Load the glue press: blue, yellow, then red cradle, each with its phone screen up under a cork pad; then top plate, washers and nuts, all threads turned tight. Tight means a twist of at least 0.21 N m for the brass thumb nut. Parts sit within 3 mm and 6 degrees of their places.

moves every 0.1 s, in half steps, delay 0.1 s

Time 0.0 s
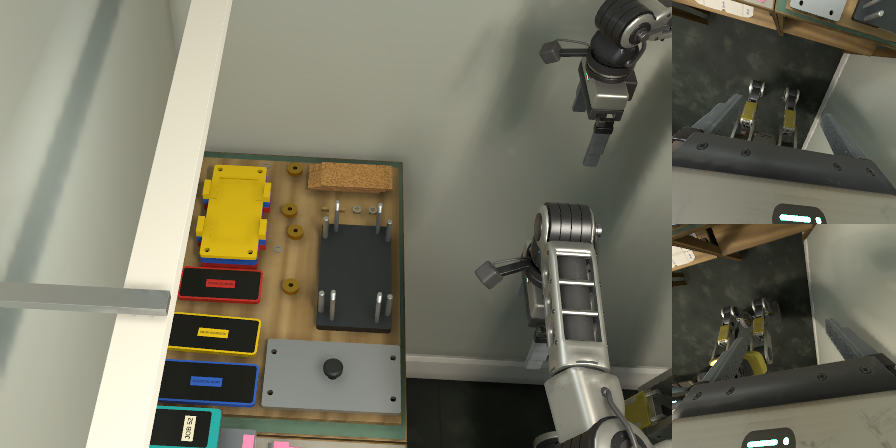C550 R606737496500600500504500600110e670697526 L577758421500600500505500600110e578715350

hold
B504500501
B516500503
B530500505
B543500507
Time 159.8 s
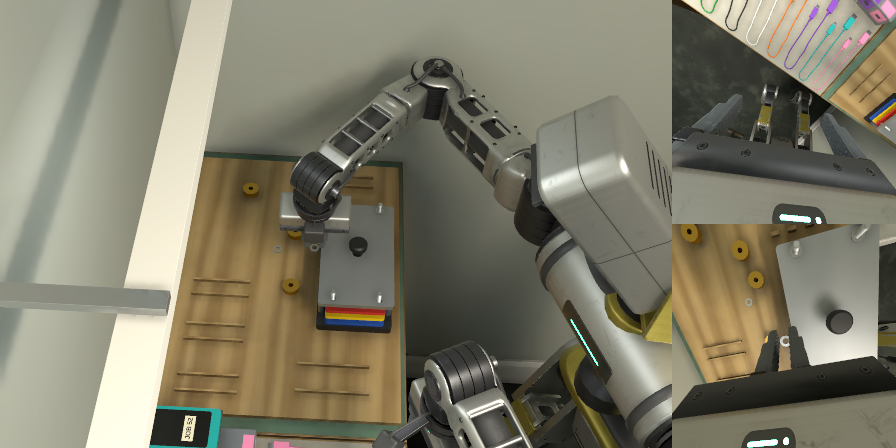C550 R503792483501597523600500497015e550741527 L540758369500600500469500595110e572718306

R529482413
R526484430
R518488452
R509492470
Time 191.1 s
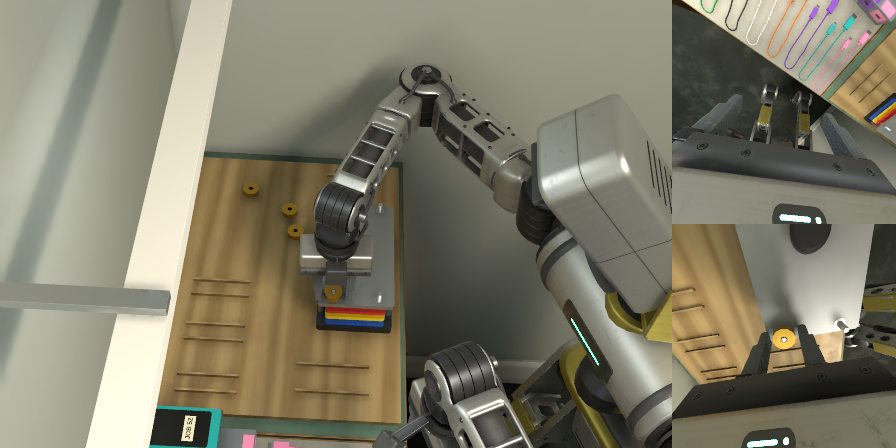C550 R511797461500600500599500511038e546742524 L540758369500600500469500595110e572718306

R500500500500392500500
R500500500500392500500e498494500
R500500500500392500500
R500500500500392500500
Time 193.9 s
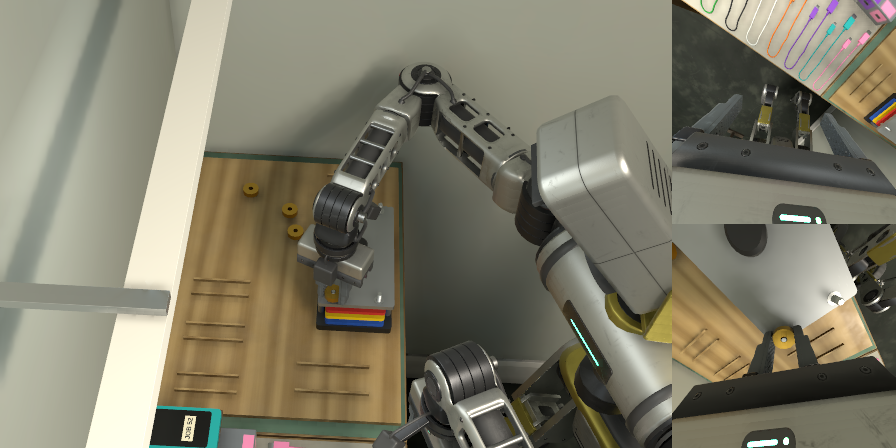C550 R510797461500600500584500446027e546742524 L540758369500600500469500595110e572718306

R500500500502608500500
R500500500502608500500
R500500500502608500500
R500500500502610500500
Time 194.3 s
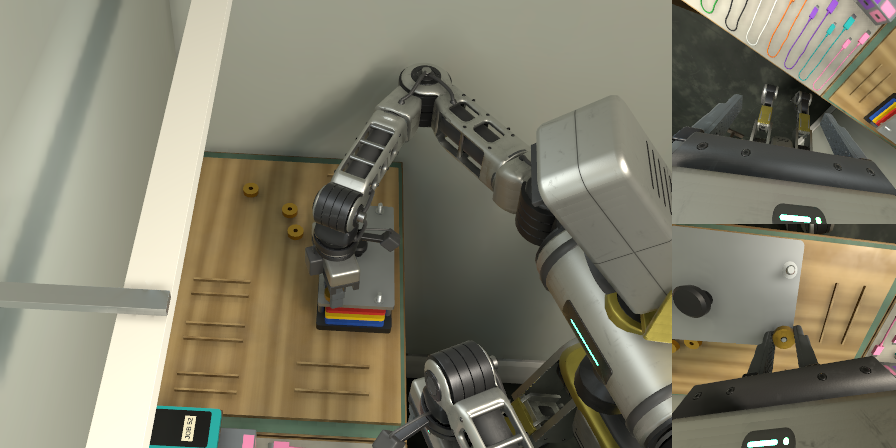C550 R510797461500600500517500402027e546742524 L540758369500600500469500595110e572718306

R500500500502610500500e498496500
R500500500502608500500
R500500500502608500500
R500500500502608500500
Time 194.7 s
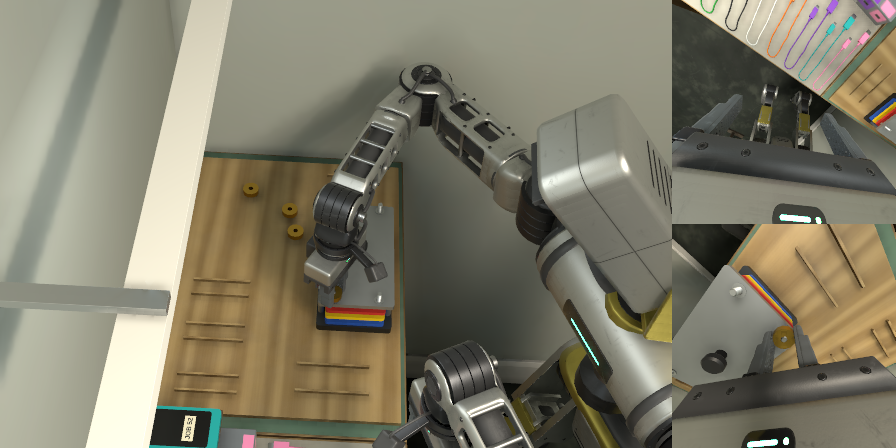C550 R510797461500600499439500421027e546742524 L540758369500600500469500595110e572717306

R500500500502608500500
R500500500502604500500
R500500500502586500500
R500500500500562500511e498494500
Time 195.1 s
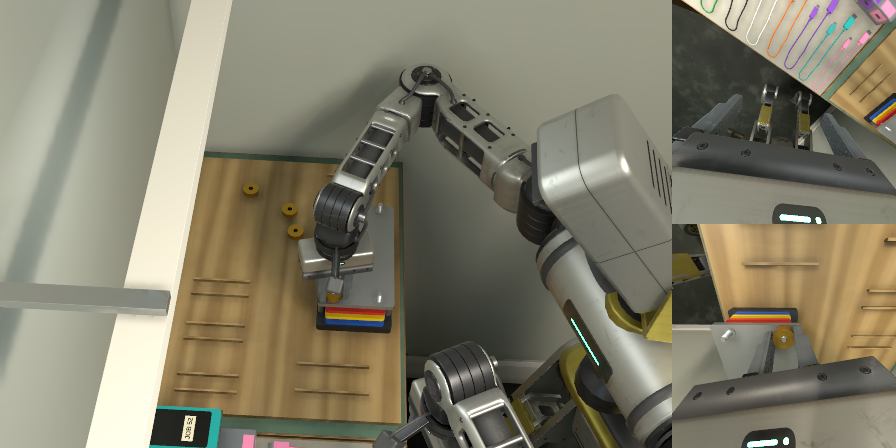C550 R510797461500600500400500490027e546743524 L540758369500600500469500595110e572717306

R500500500500532500500
R500500500500510500500
hold
hold
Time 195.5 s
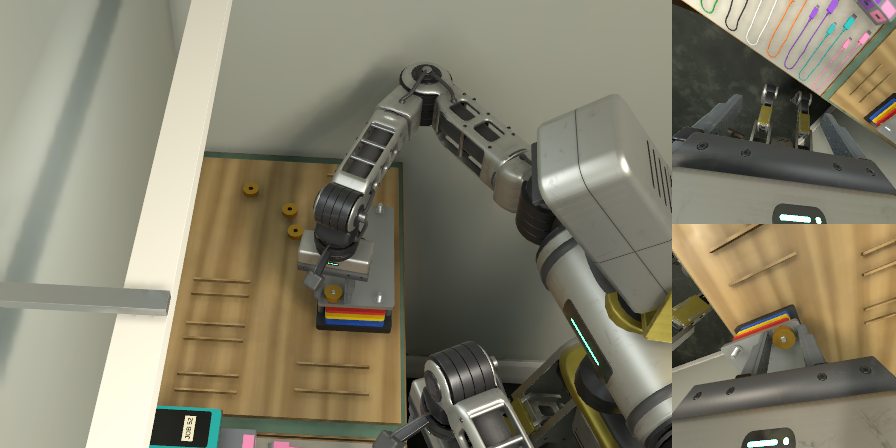C550 R510797461500600499402500519038e546742524 L540758369500600500469500595110e572717306

hold
R500500500502476500500
R500500500500450500500
R500500500500424500500
R500500500500404500500
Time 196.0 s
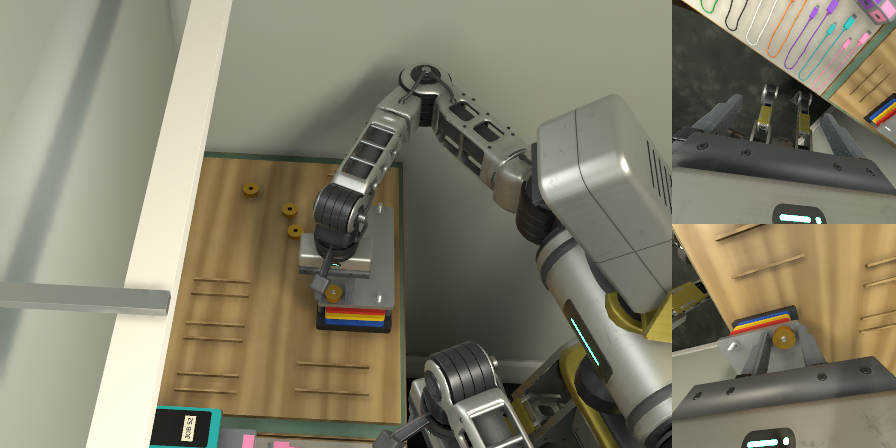C550 R510797461500600500400500501038e546742524 L540758369500600500469500595110e572717306

R500500500500394500500
R500500500500392500500
R500500500500392500500
R500500500500392500500
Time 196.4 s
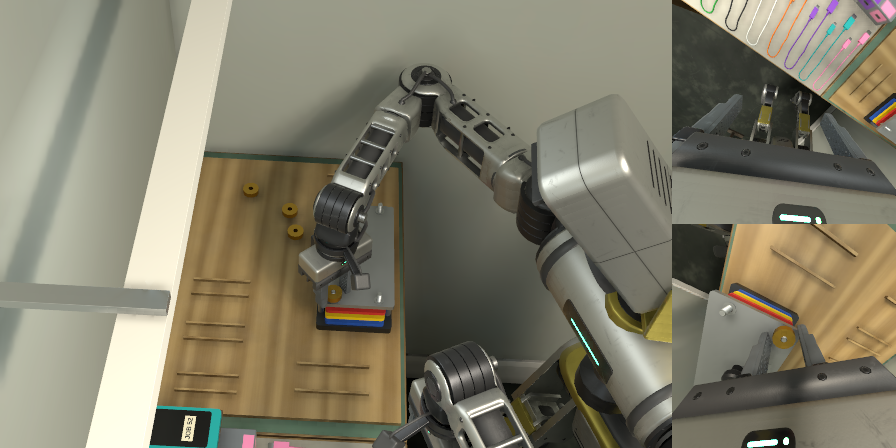C550 R510797461500600500428500431038e546743524 L540758369500600500469500595110e572717306

R500500500500392500500e498494500
R500500500500392500500
R500500500500392500500
R500502500500392498500
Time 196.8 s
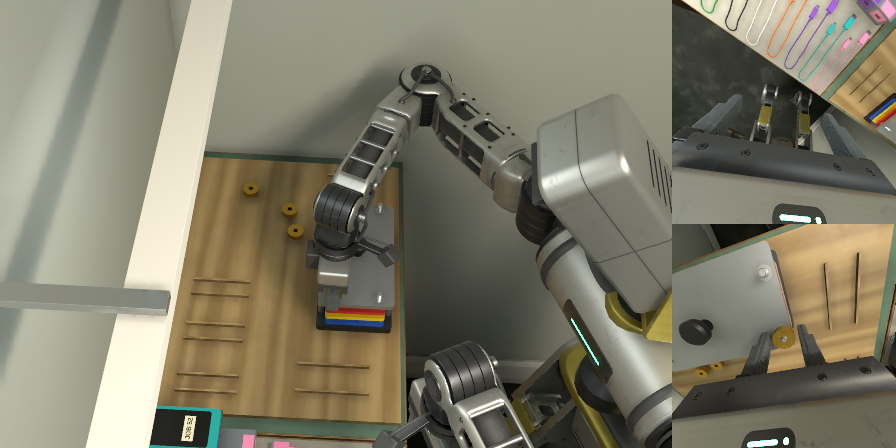C550 R510797461500600500502500400038e546742524 L540758369500600500469500595110e572717306

R500500500500392498500
R500500500500392500500
R500500500500392500500
R500500500500392500500
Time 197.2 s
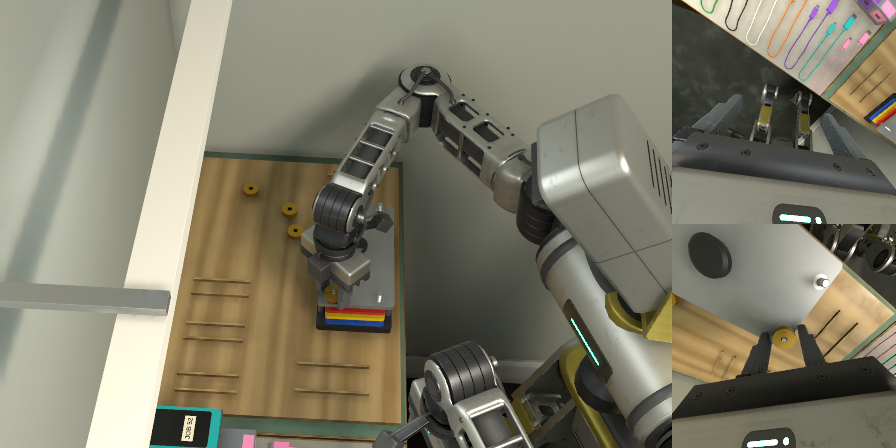C550 R510797461500600500575500434038e546743524 L540758369500600500469500595110e572717306

R500500500500392500500e500494500 Le500500502
R500500500500392500500
R500498500498392500500
R500500500500392498500
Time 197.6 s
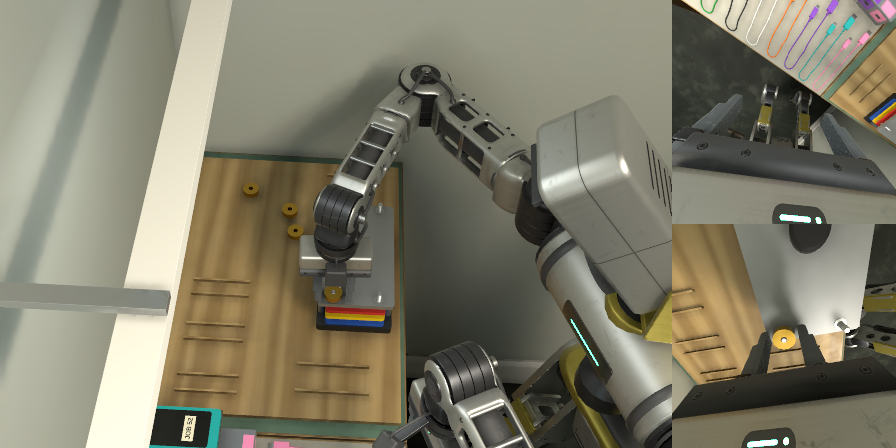C550 R510797461500600500599500510038e546742524 L540758369500600500469500595110e573717306

R500500500500392500500
R500500500500390500500
R500500500500392500500
R500500500500392500500
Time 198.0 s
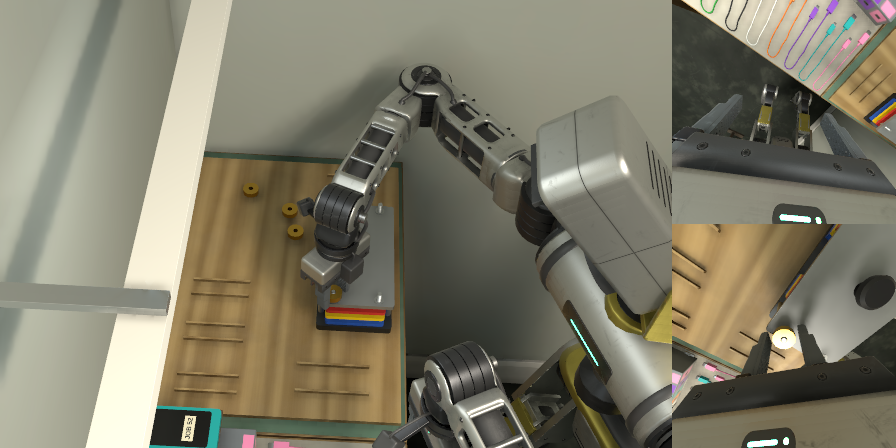C550 R510797461500600500559500581038e546742524 L540758369500600500469500595110e573717306

R500500500500392500500e498494500
R500500500500392500500
R500500500500392500500
R500500500500396498500
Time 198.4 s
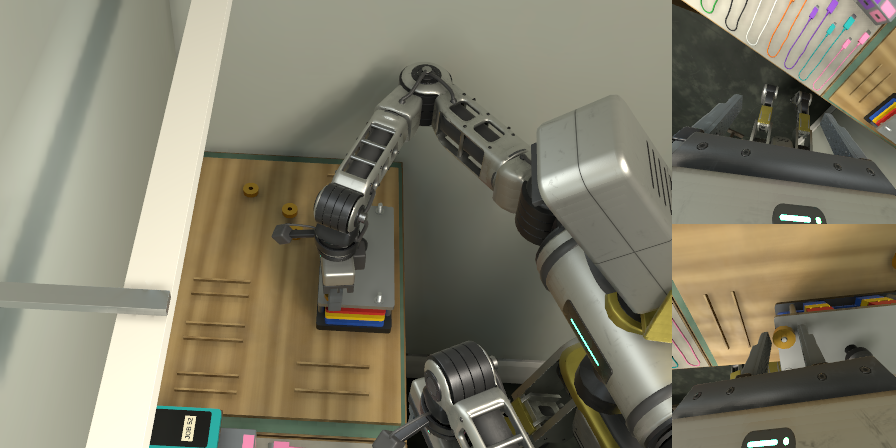C550 R510797461499600500481500598038e546742524 L540758369500600500469500595110e572717306

R500500500500414500500
R500500500500442500462
R500500500502490500500
R500500500502538500500
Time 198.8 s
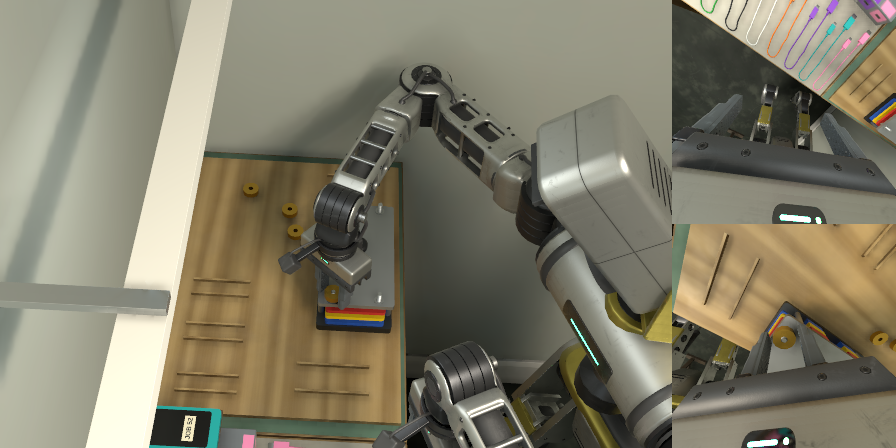C550 R510797461500600499426500568034e546742524 L540758369500600500469500595110e572717306

R500500500500574500500
R500500500500598502500
R500500500500608502500e500494502
R500500500500608500500 Le498506500
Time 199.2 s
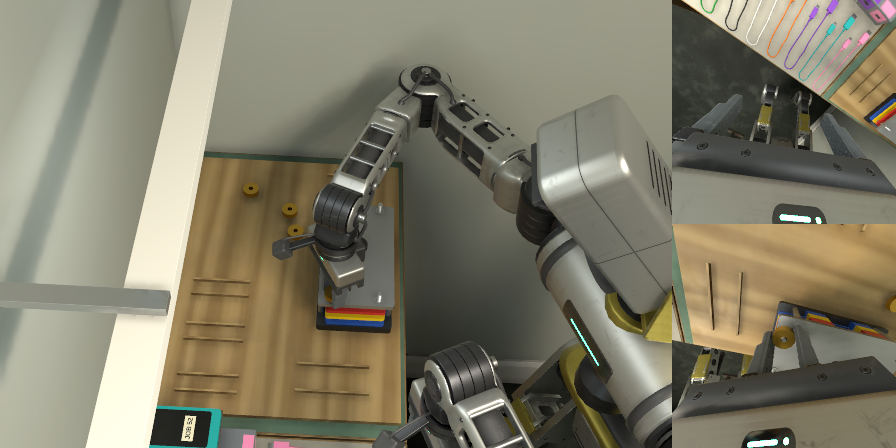C550 R510797461500600500467500594028e546743524 L540758369500600500469500595110e573717306

R500500500500608500500
R500500500500608500500
R500500500500608502500e500494502
R500500500500608502500
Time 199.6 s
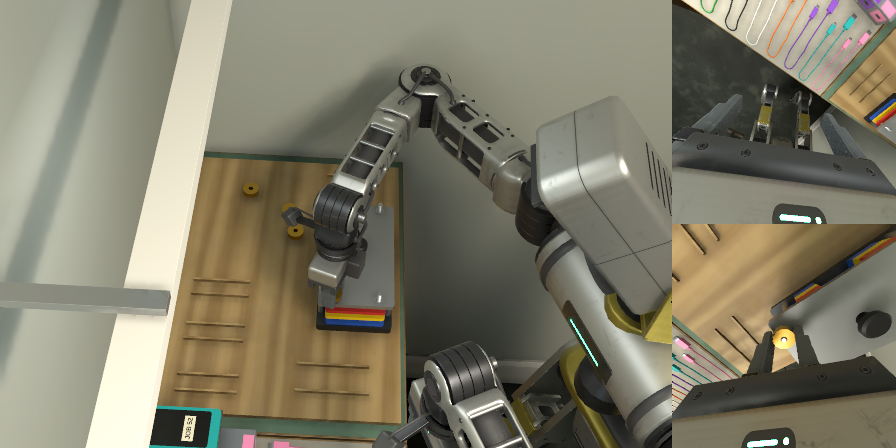C550 R510797461500600500547500588028e546743524 L540758369500600500469500595110e572718306

R500500500500608500500
R500500500500608500500
R500500500500610500500
R500500500500610500500
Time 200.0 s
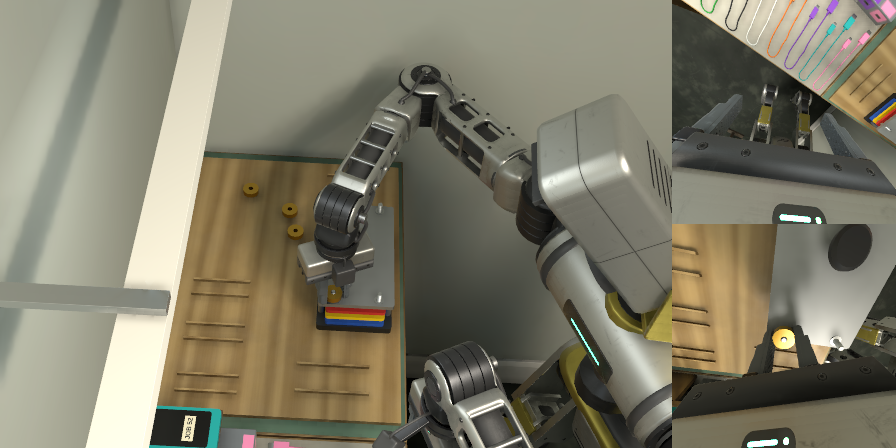C550 R510797461500600500597500525027e546742524 L540758369500600500469500595110e572718306

R500500500500608500500
R500500500500608500500e498496502
R500500500500608500500
R500500500500608500500
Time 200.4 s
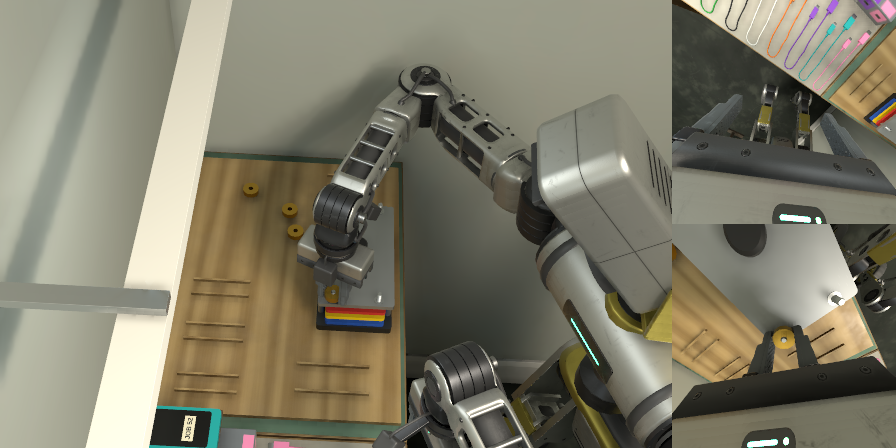C550 R510797461500600500584500446027e546742524 L540758369500600500469500595110e572718306

R500500500500608500500
R500500500500608500500
R500500500500608500500
R500500500502610500500
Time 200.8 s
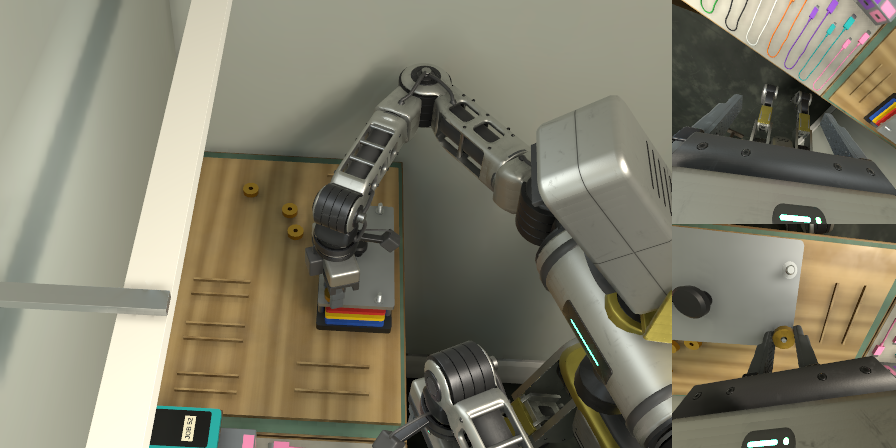C550 R510797461500600500517500401027e546743524 L540758369500600500469500595110e572718306

R500500500502610500500e498494500
R500500500502608500500
R500500500502608500500
R500500500502608500500
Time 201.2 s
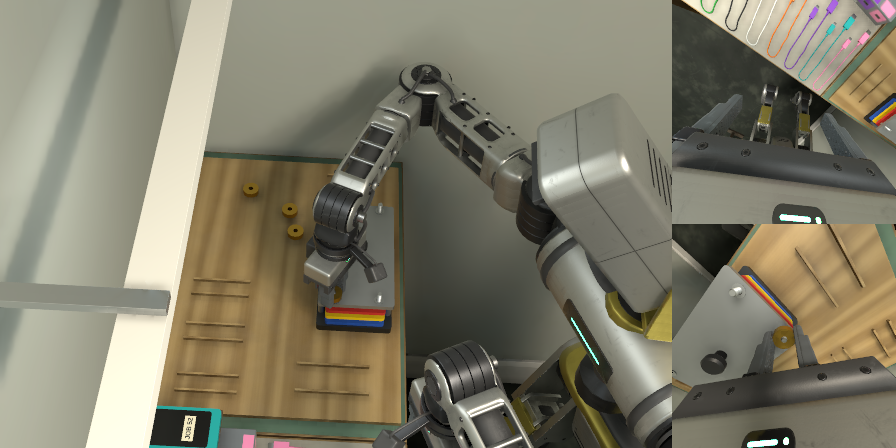C550 R510797461500600499439500421027e546742524 L540758369500600500469500595110e572717306

R500500500502608500500
R500500500502604500500
R500500500502586500500
R500500500500562500511
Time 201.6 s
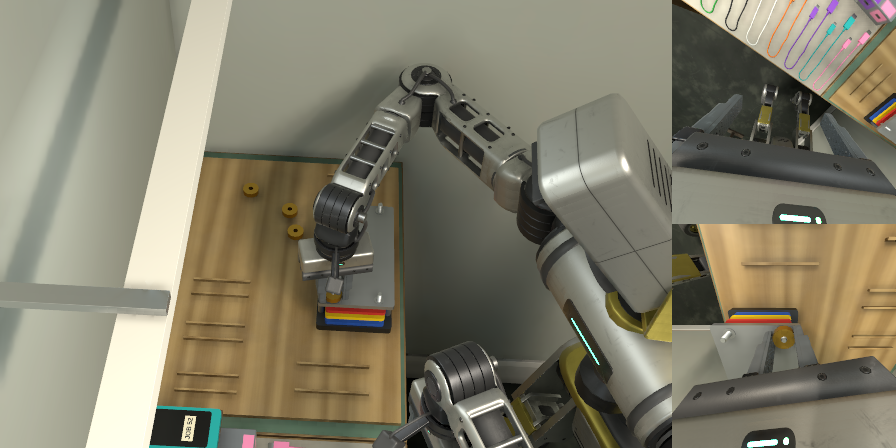C550 R510797461500600500400500491027e546743524 L540758369500600500469500595110e572718306

R500500500500532500500
R500502500502510500500
hold
R500500500
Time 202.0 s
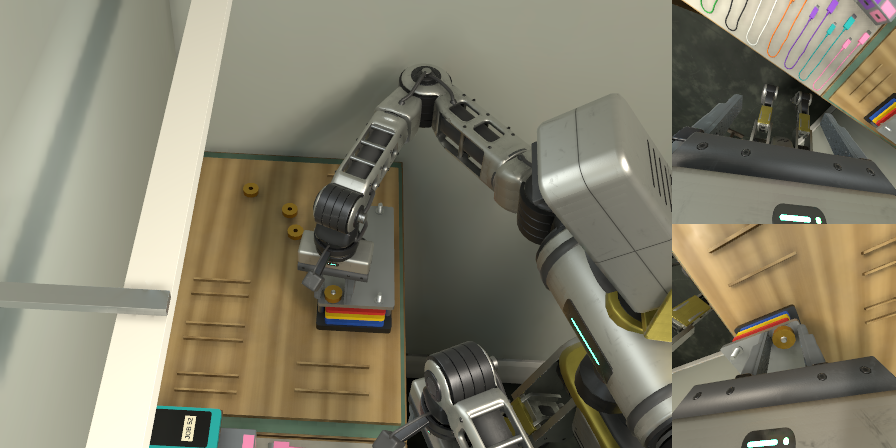C550 R510798461500600500402500520038e546743524 L540758369500600500469500595110e572718306

hold
hold
R500490500
R500480500
R500476500
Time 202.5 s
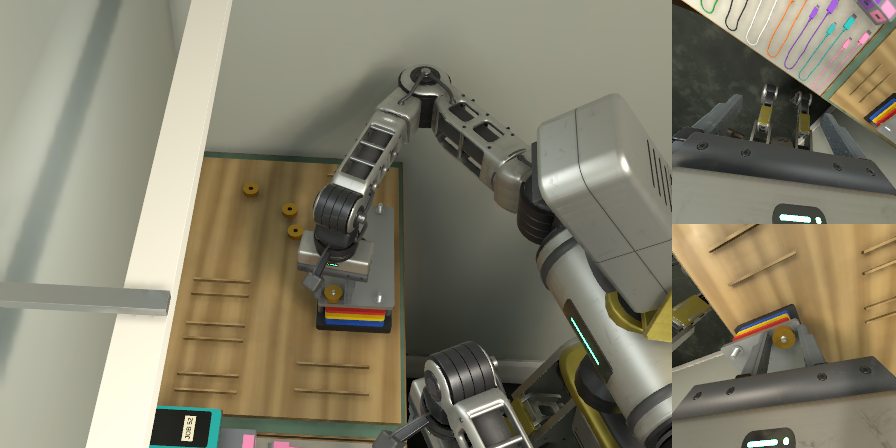C550 R510797461500600500402500520038e546743524 L540758369500600500469500595110e572718306

R500476502500500500503
R499482506500496500500
R495490515500490500500
R489496526500482500500
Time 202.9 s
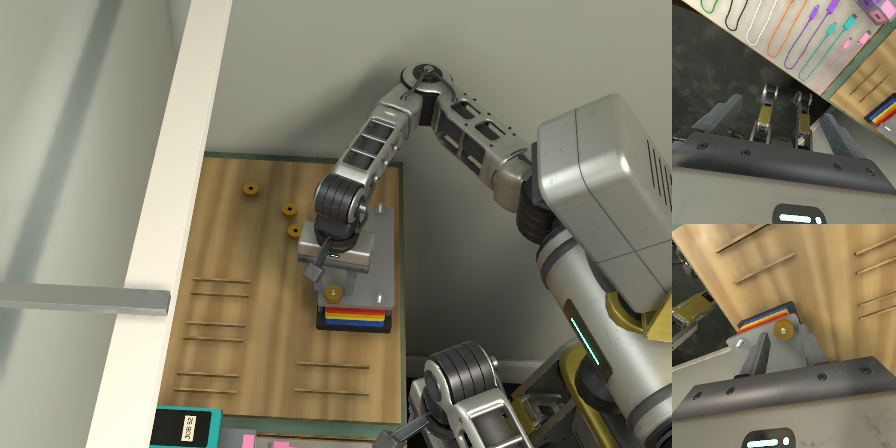C550 R510792462500600500402500518041e546742524 L540758369500600500469500595110e572718306

R486500537500476500500
R484502548500470500500
R481502552500466500500
R481502554500466500500
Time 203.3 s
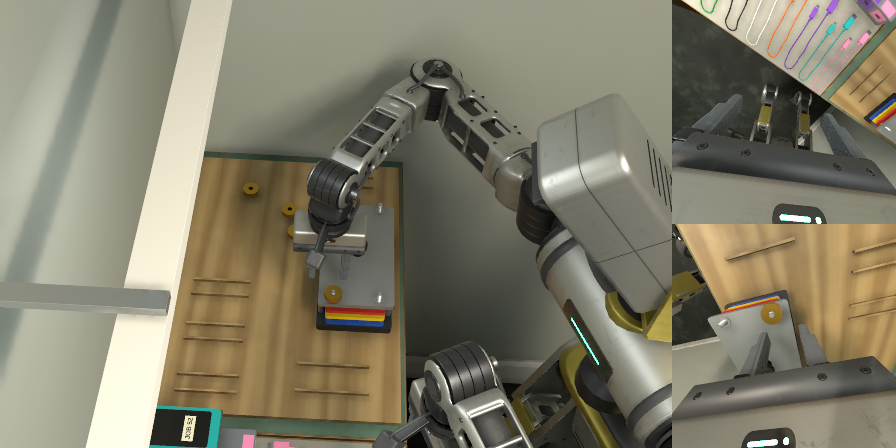C550 R507792469500600500400500500041e551741527 L540758369500600500469500595110e572718306

R481504554500466500500
R482504556500464500500
R482504556500464500500
R481504554500464500500
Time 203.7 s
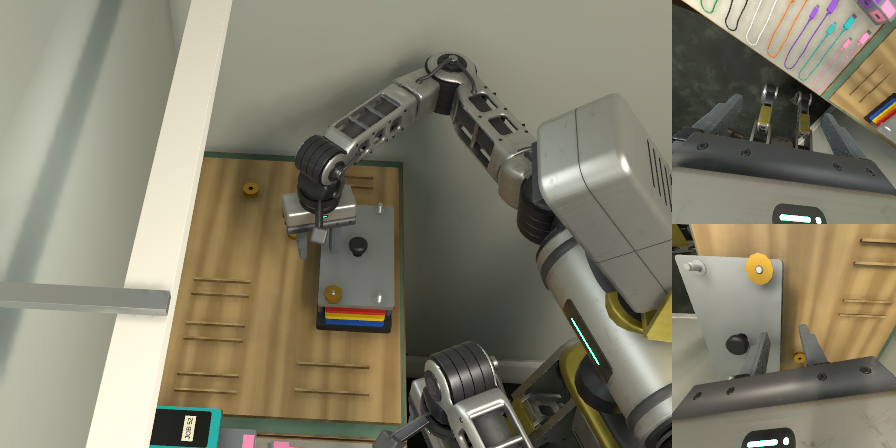C550 R503792482500600500403500474041e557741530 L540758369500600500469500595110e572718306

R481506552500464500500
R481510552500464500500
R481512554502464500500
R481516552502466500500
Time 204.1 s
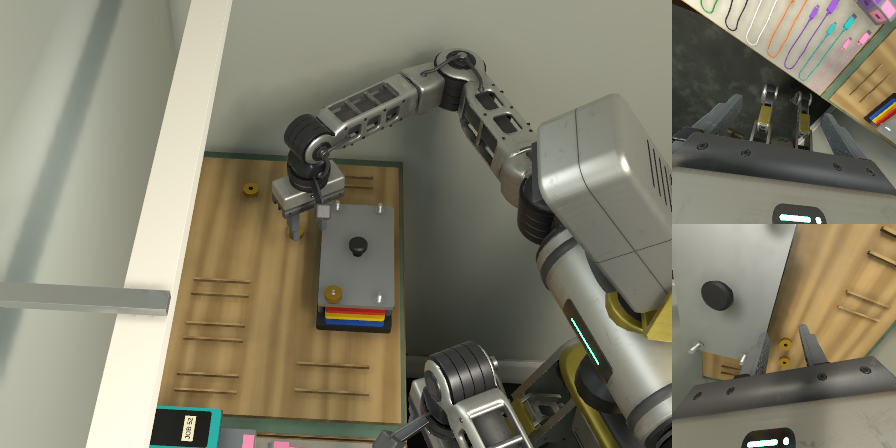C550 R499794494500600499414500449041e560740532 L540758369500600500469500595110e572718306

R483522550500466500500
R486530545500464502500
R487536539500466502500
R491536526500470500500
